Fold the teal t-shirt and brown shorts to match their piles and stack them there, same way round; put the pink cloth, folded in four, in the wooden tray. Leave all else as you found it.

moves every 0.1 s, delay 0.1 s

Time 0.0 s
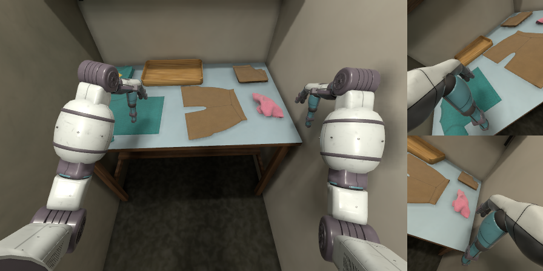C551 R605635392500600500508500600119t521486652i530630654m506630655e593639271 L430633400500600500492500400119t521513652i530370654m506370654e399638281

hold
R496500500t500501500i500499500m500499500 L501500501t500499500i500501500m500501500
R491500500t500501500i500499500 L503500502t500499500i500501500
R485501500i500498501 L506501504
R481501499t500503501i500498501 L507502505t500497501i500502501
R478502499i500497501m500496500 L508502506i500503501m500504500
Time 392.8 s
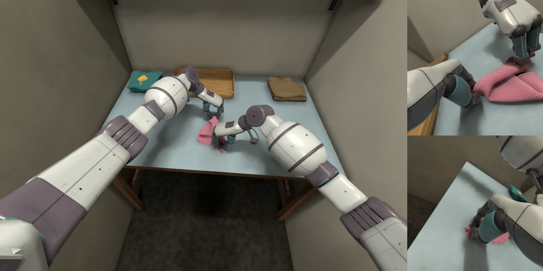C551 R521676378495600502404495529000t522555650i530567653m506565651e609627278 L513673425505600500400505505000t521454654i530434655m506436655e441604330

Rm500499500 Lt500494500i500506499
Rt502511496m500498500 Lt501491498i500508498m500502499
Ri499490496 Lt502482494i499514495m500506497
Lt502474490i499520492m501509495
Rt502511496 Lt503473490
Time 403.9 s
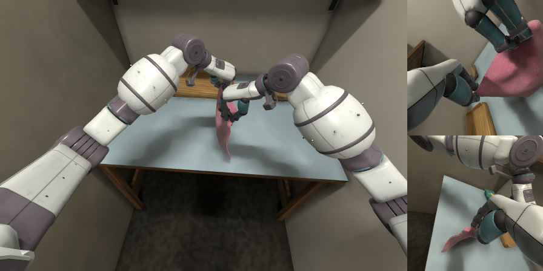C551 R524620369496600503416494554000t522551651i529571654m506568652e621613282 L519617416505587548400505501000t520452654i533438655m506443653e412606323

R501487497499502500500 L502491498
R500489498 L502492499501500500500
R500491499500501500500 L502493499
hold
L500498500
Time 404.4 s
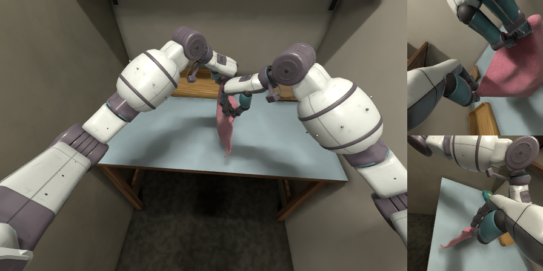C551 R525613368495600503418495557000t522551651i530571654m506568652e622611284 L520612416504587550400505500000t520452654i533438655m506443653e413605324

R500500500
hold
hold
hold
hold
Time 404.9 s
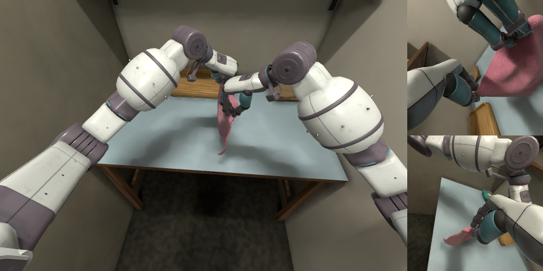C551 R525613368495600503418495557000t522551651i530571654m506568652e622611284 L520612416504587550400505500000t520452654i533438655m506443653e413605324

hold
hold
hold
hold
hold
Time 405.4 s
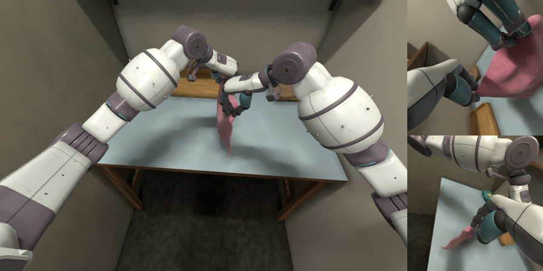C551 R525613368495600503418495557000t522551651i530571654m506568652e622611284 L520612416504587550400505500000t520452654i533438655m506443653e413605324

hold
hold
hold
hold
hold
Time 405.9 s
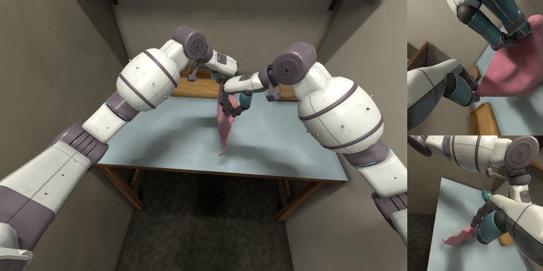C551 R525613368495600503418495557000t522551651i530571654m506568652e622611284 L520612416504587550400505500000t520452654i533438655m506443653e413605324

hold
hold
hold
hold
hold
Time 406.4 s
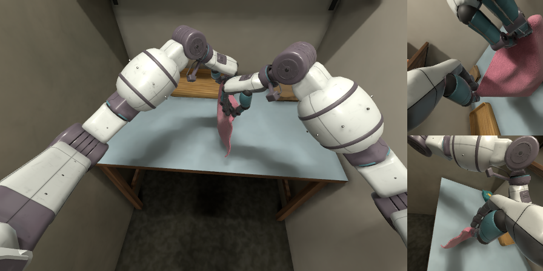C551 R525613368495600503418495557000t522551651i530571654m506568652e622611284 L520612416504587550400505500000t520452654i533438655m506443653e413605324

hold
hold
hold
hold
hold
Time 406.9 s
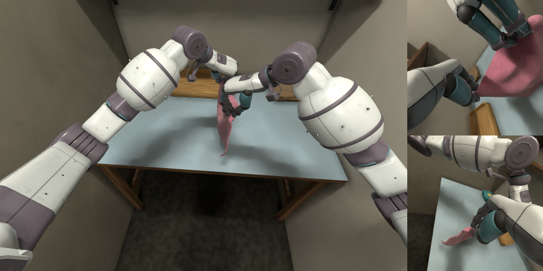C551 R525613368495600503418495557000t522551651i530571654m506568652e622611284 L520612416504587550400505500000t520452654i533438655m506443653e413605324

hold
hold
hold
hold
hold
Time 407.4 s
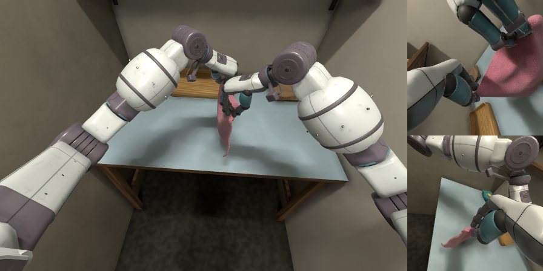C551 R525613368495600503418495557000t522551651i530571654m506568652e622611284 L520612416504587550400505500000t520452654i533438655m506443653e413605324

hold
hold
hold
hold
hold
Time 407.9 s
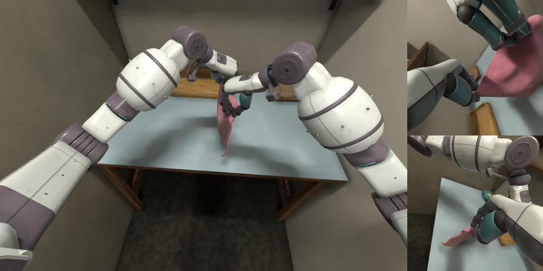C551 R525613368495600503418495557000t522551651i530571654m506568652e622611284 L520612416504587550400505500000t520452654i533438655m506443653e413605324

hold
hold
R499501498 L499500498
R497501495 L498500496
R495501492 L497500494501501500500
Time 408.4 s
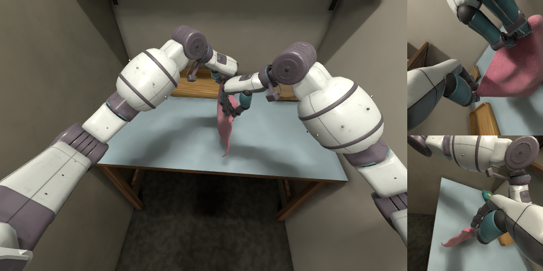C551 R524613368495600503418495557000t522551651i530571654m506568652e622611284 L520612415504587550400505500000t520452654i533438655m506443653e412605324

R493501491500501500500 L497500492
R492502490 L497500491500501500500
R492503489 L496500490499501500500
R492503489 L495499490499501500500
R491503488 L495499489500502500500
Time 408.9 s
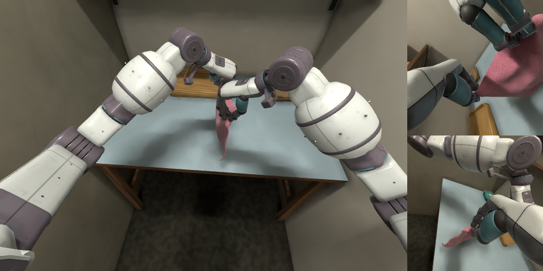C551 R521614362495600503419495558000t522551651i530571654m506568652e621613282 L518612411505587550400505502000t520452654i533438655m506443653e408606322

R490502487500501500500 L495499488
R490503486 L495500488500502500500
R490503486 L494500488
R490503486 L494500488
R490503487500501500500 L495500488500502500500
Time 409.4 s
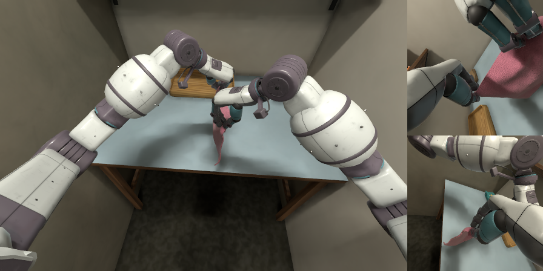C551 R515615355496600503419495559000t522551651i530571654m506568652e620616281 L515611404507586550400505505000t520452654i533438655m506443653e403607319

R491503488 L496500488
R491502489 L496500489
R492502489 L496500490499501500500
R493503489 L496500492499502500500
R494503491 L496500493
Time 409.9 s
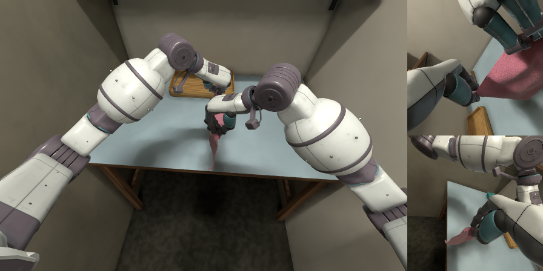C551 R511617349496600503420494560000t522551651i530571654m506568652e619618279 L513611399508586550400505507000t520452654i533438655m506443653e399608316

R494502493500501500500 L497499493
R495501494 L498499494
hold
L500500500500501500500
hold
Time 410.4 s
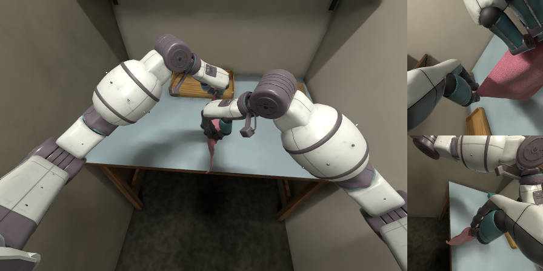C551 R508617346496600503420495560000t522551651i530571654m506568652e618619279 L512611396509587549400505508000t520452654i533438655m506443653e398608315

L500500500
hold
hold
hold
hold
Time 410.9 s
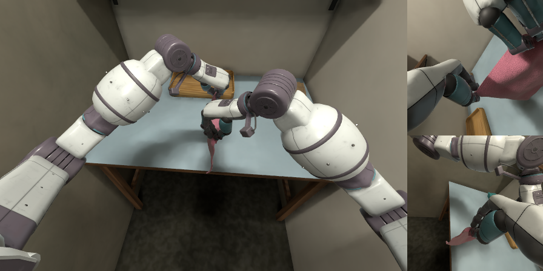C551 R508617346496600503420495560000t522551651i530571654m506568652e618619279 L512611396509587549401505509000t520452654i533438655m506443653e398608315

hold
hold
hold
hold
hold
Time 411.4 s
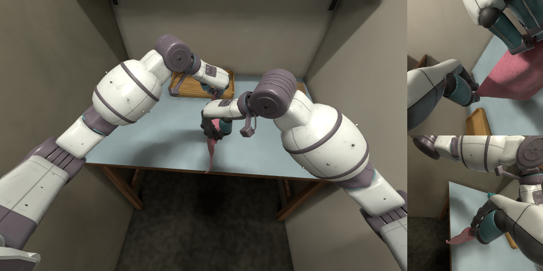C551 R508617346496600503420495560000t522551651i530571654m506568652e618619279 L512611396509587549401505509000t520452654i533438655m506443653e398608315

hold
hold
hold
hold
R500503500 L500503500500499500500
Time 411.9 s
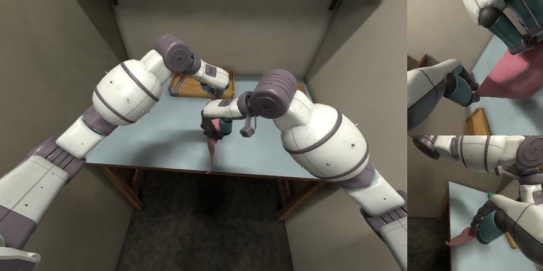C551 R508617346496600503420495560000t522551651i530571654m506568652e618619279 L512611396509587549401505509000t520452654i533438655m506443653e398608315

R500506500 L500506500499499500500
R500508500 L500509500
R500509500 L500509501499499500500
R500510500 L500510500499498500500
R500511500 L500511500498498500500
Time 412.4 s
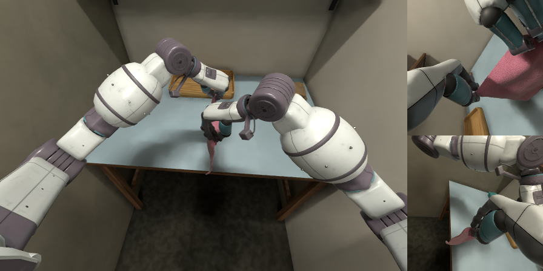C551 R508621346496600503420495560000t522551651i530571654m506568652e618620277 L512615396508587548400505507000t520452654i533438655m506443653e398610314

R499511500 L500511500
R499512499 L499511500498499500500
R496512500 L496511500498498500500
R492512501 L492512501498498501500
R488511501 L489512502498498501500
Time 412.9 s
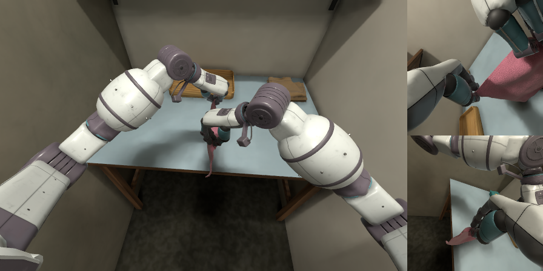C551 R508627346496600503420495560000t522551651i530571654m506568652e618622275 L511620396507589545400506504000t520452654i533438655m506443653e398612312

R487512501 L487512502498498500500
R487512501 L487512501498498500500
R488512501 L488512501498499500500
R487511501 L488511501
R487512501 L487512501499499500500
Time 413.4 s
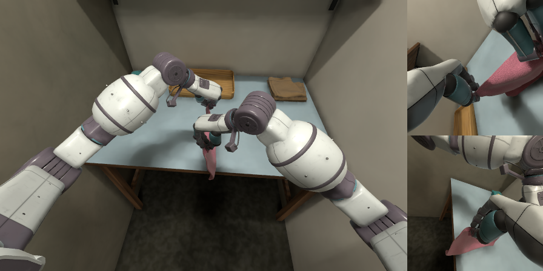C551 R500634347496600503420495560000t522551651i530571654m506568652e612626275 L504627397505591542400505501000t520452654i533438655m506443653e393613309

R486512501 L486512501499499500500
R486511501 L486511502499499500500
R486512501 L486511502498499500500
R486512501 L486512501
R486512501 L486512501499499500500
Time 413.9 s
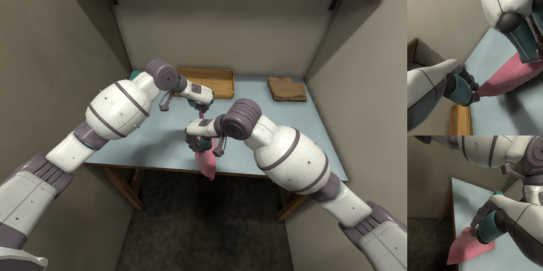C551 R493640348496600503420495560000t522551651i530571654m506568652e606630276 L497634398504592540400505499000t520452654i533438655m506443653e389614305

R487512501 L486512501499499500500
R487512500 L487512501499499500500
R487512501 L487512501499499500500
R488511501 L488512501499499500500
R488511501 L488511501
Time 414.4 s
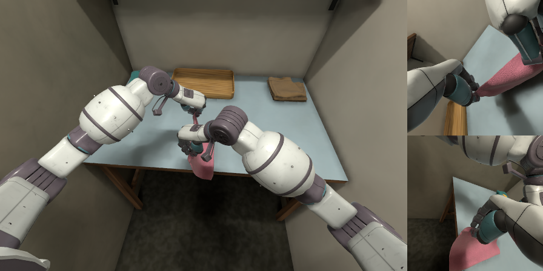C551 R487646348496600503420495560000t522551651i530571654m506568652e601633276 L490640398504592539400505498000t520452654i533438655m506443653e386615302

R488511501 L489511501499499500500
R489510501 L489510501
R490509501 L489509501
R490510501 L490509501499499500500
R491509500 L491509501
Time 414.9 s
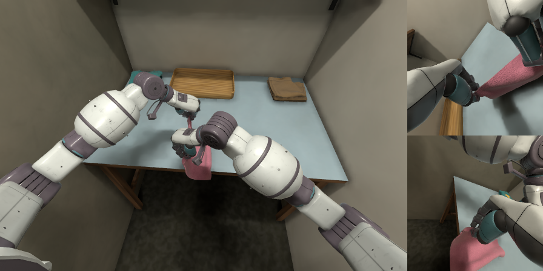C551 R480652349496600503420495560000t522551651i530571654m506568652e595636276 L483646399503593537400505496000t520452654i533438655m506443653e382615298

R492508500 L492508501
R493507501 L493507501
R493507501 L494506500
R494506500 L494506500499499500500
R495504500 L495504500
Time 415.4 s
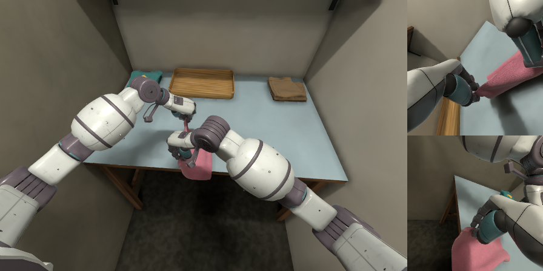C551 R476656349496600503420495560000t522551651i530571654m506568652e592637276 L479650399503593537400505495000t520452654i533438655m506443653e381616296

L497503500
hold
hold
hold
hold
R498501500 L498500500499500501500
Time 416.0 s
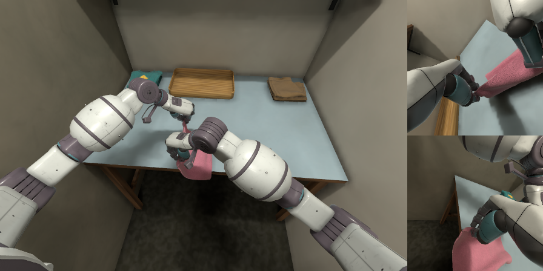C551 R475657349496600503420495560000t522551651i530571654m506568652e591637276 L478651399503593536400505495000t520452654i533438655m506443653e380616296

R495501500 L496500501498500502500
R493500500 L494500502498499503500
R492500501 L492500502497499503500
R490501501 L491500501496498504500
R489501501 L490500502496498505500
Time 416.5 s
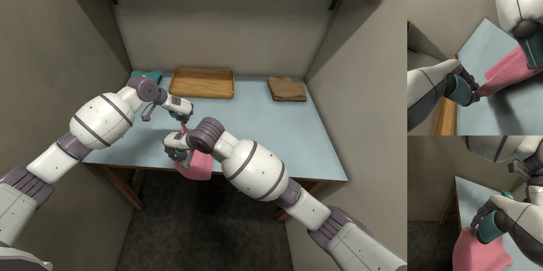C551 R472657350496600503420495560000t522551651i530571654m506568652e588638277 L475651399498595532400501493000t520452654i533438655m506443653e380614298

R488500501 L489501502495498505500
R488500501 L489500502495498505500
R488501501 L489500502495499505500
R488501501 L488501502495499506500
R488501501 L488500502495498506500
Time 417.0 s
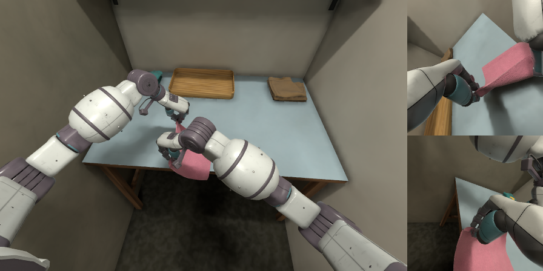C551 R465658350496600503420495560000t522551651i530571654m506568652e583639279 L469651400489596524401491491000t520452654i533438655m506443653e381610302

R487500501 L489499502495498505500
R488500501 L490501502495498505500
R489501501 L490501502496498505500
R490501501 L491500502496499505500
R491500500 L492500501496499504500
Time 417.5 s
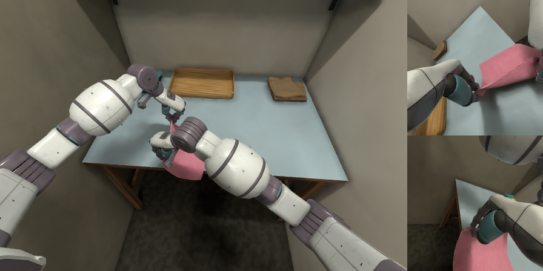C551 R459658351496600503420495560000t522551651i530571654m506568652e577639281 L463652401479597515403481488000t520452654i533438655m506443653e382607305

R493500500 L494500501497499503500
R495500501 L495501501498499502500
R497500501
R499500500 L499500500499500501500
hold
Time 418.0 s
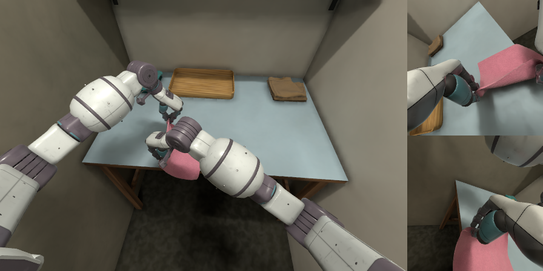C551 R456658351496600503420495560000t522551651i530571654m506568652e575639282 L460652401475596511404476488000t520452654i533438655m506443653e382606307

hold
hold
hold
R502499500 L503499500
R504498500 L506499500
R506498499 L508498499
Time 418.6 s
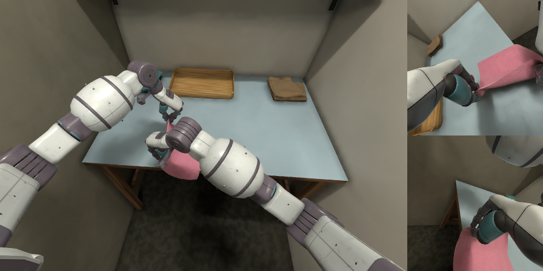C551 R457658351496600503420495560000t522551651i530571654m506568652e575639281 L460652401474596511404476488000t520452654i533438655m506443653e383606307

R508498499 L508498499500501501500
R509498499 L509498499
R509498499 L510499499500501501500
R509499499 L511499499500501501500
R510499499 L512499499500501501500
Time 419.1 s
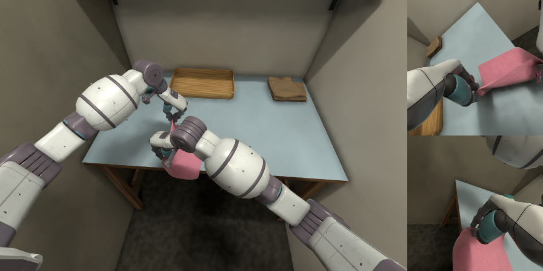C551 R461657350496600504420494560000t522551651i530571654m506568652e580639280 L465651400473596511404474490000t520452654i533438655m506443653e386606310

R511499498 L514499499500501501500
R512499498 L515500498500501501500
R512499498 L515500498500501501500
R513500499 L515500499500501502500
R513502499 L516502499500501502500
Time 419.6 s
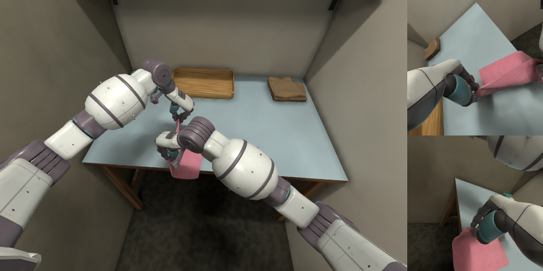C551 R467656349496600504420494560000t522551651i530571654m506568652e585639278 L473651400472595511404472491000t520452654i533438655m506443653e391607312

R513503498 L517504498500501503500
R513505498 L517507498500501503500
R514506498 L518508498500502503500
R513507499 L517510498500502503500
R513508499 L517511498500501503500
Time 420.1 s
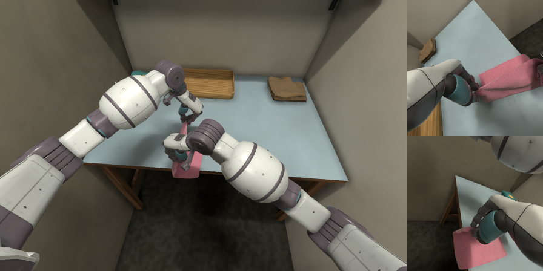C551 R474659348496600503420494560000t522551651i530571654m506568652e592638274 L482654399467594512406467494000t520452654i533438655m506443653e398608316

R512508499 L517511498500501503500
R512508498 L516511498500501504500
R511509498 L515511498500502504500
R511511498 L514512498500502503500
R510511499 L514513498500501503500
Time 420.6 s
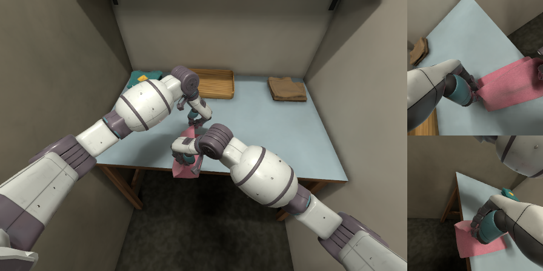C551 R480663348496600503420495560000t522551651i530571654m506568652e596638271 L489659398462591513408462496000t520452654i533438655m506443653e405609318

R510511499 L513514498500501503500
R509511499 L512513499500501503500
R507511499 L510512498500501503500
R506510499 L508511499500502503500
R505509499 L508510499500502503500
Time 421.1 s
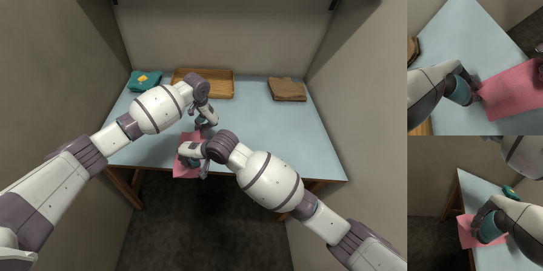C551 R485669347496600503420495560000t522551651i530571654m506568652e600638266 L496667396456589513410456498000t520452654i533438655m506443653e413611320

R504508500 L507509499500502503500
R503507500 L505509500500501503500
R503506500 L504508500500501502500
R503506500 L504507500500501502500
R502506500 L503506500500501502500
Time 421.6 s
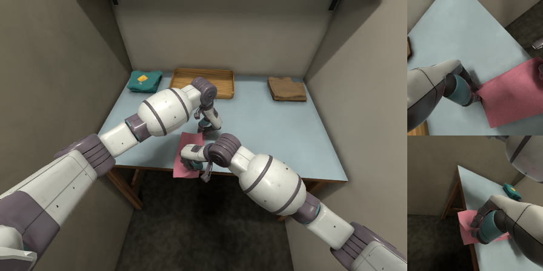C551 R487673347496600503420495560000t522551651i530571654m506568652e602638264 L499671396452587514412452501000t520452654i533438655m506443653e417612321

R501504500 L503504500
L501503500500501501500
R500501500
L500500500
hold
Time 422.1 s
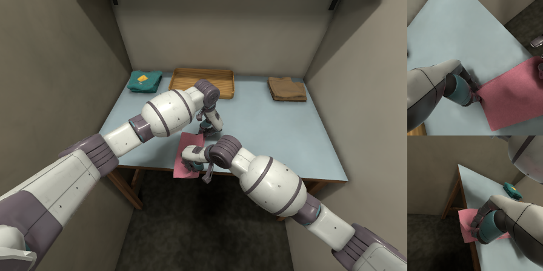C551 R488675347496600503420495560000t522551651i530571654m506568652e602639264 L499673397451586515414450502000t520452654i533438655m506443653e419612321

hold
hold
R501500500t502512496i499489496 L501500500500499497500t503478492i496514494m500502498
R502500499t501504499i500495498m500501500 L502500500499499494500t503485495i497508497m500499499
R502500498t500492502i500503500m500508502 L501500500499500493500t502497499i497497500m500491501
R502499498t500491502m500506502 L501500501499500493500m500494501
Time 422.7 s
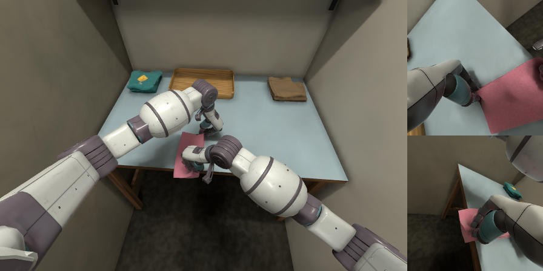C551 R488675346496600503420495560000t521550651i530571654m506570653e603638263 L500673396456589514410456502000t519452654i531436655m506439653e417613320

R502499498t500487502i500507501m500508502 L502500501499499493500t503500500i498493500m500491501
R503499498t500494501i500503501m500502501 L502500500499499493500t504499500i499498499m500497501
R503500499t500494500i500505500m500505500 L502500500499500493500t504503500i499496498m500495500
R502500499t500499500i500501500m500501500 L502499500499500493500t503502500i500499498m500499500
R502500498t500496500i500504500m500505500 L503500500499500492500t502505500i500495499m500496500
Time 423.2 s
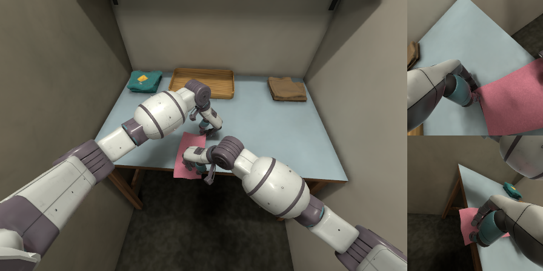C551 R489674346496600503420494560019t521538653i530578654m506578654e604638262 L502673397468594511405468502002t522453653i529430654m506431654e415615317

R502500498t500498500i500502500m500502500 L502500500499499493500t500503500i500497500m500498500
R503499499t500495500i500505500m500505500 L502500500499499493500t499505500i500496501m500495500
R502499499t500499500i500502500m500501500 L502499501499500493500t499502500i500499501m500497500
R502500498t500496500i500504500m500504500 L501499501499500493500t499505500i500496501m500494500
R502500498t500498500i500502500m500502500 L501499500498500493500t499501500i500499500m500498500
